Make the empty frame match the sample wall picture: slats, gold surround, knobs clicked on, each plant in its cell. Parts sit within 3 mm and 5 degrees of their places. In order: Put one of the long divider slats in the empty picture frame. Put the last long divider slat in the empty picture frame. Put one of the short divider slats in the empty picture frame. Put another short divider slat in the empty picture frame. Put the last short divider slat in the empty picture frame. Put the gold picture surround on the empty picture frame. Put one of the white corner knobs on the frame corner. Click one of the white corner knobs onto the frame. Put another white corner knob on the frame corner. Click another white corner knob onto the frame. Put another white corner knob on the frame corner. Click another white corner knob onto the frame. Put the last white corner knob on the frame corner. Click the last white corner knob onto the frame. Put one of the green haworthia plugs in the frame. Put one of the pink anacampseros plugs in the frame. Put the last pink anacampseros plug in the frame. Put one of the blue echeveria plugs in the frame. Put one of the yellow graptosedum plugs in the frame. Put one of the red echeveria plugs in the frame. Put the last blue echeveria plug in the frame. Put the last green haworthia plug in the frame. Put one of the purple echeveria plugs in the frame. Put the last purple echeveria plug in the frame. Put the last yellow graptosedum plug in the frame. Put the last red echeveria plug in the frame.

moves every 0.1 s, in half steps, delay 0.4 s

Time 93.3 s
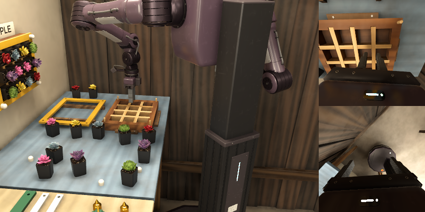C524 R590616602500600500576500436110e620590523 L468638579500600500526500597031e432532526

L464488482500536500500
L464486482500536500500
L464488482500536500500
L464488485500536500500
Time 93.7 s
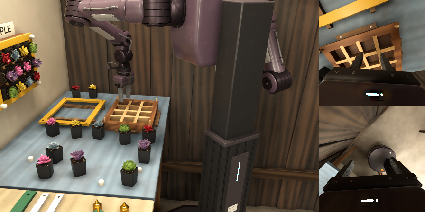C524 R590615602500600500576500436110e620591523 L458636575500600500555500584050e429527521

L464488482500536500500
L462486484500536500500
L465486484500536500500
L464488482500534500500e493500473
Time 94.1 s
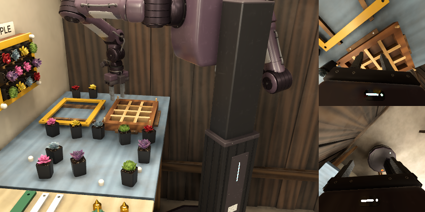C524 R590616602500600500576500436110e620590523 L450633572500600500576500565050e427524515

L464488482500534500500e494502470
L464488482500536500500
L465486484499536501500
L465486484500536503500
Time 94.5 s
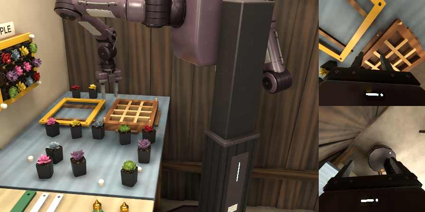C524 R590616602500600500576500436110e620590523 L441630568501600500590499543050e425522508

L464486485501536501500e496500476
L465488484500536500500e498508477
L468490484500534500500e498498480
L475492488500526500500e499498487
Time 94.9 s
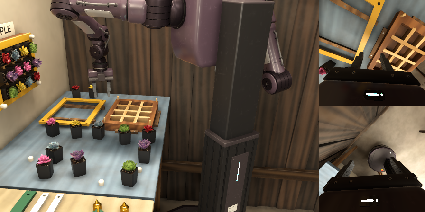C524 R590615602500600500576500436110e620591524 L433628565500600500599500516050e424520503

L485492493500516500500e499494493
L494496494500508500500e501500501
hold
hold
